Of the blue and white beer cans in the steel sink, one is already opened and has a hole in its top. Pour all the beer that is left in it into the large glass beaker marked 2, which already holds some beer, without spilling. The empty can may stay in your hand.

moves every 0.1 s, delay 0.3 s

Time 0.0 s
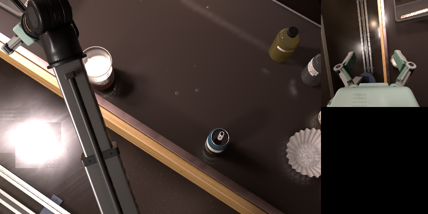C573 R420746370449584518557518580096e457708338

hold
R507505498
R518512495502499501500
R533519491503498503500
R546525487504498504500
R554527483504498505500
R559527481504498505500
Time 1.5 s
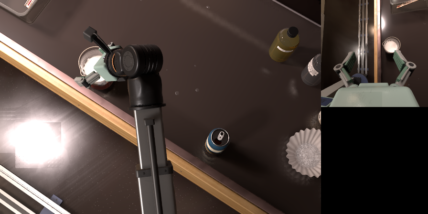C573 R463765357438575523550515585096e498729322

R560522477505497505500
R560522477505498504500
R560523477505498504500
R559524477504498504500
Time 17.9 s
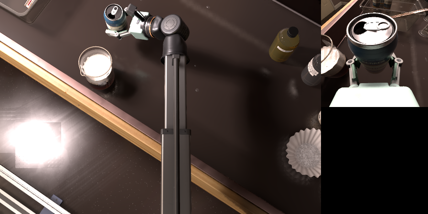C573 R467821419415543530531493595064e516794377

hold
hold
hold
hold
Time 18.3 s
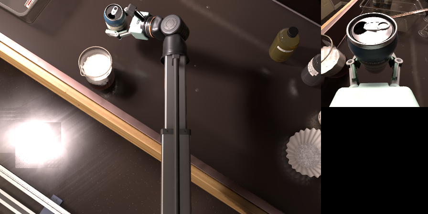C573 R467821419415543530531493595064e516794377

hold
hold
hold
hold
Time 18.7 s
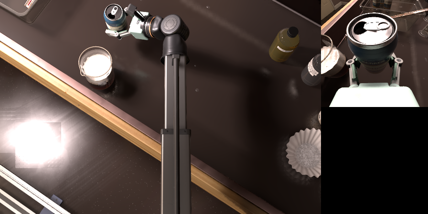C573 R467821419415543530531493595064e516794377

hold
hold
hold
hold
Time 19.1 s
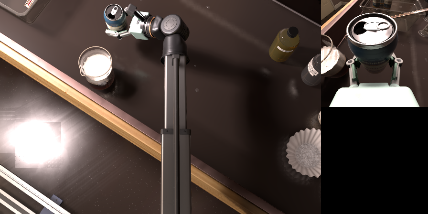C573 R467821419415543530531493595064e516794377

hold
hold
hold
hold
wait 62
done
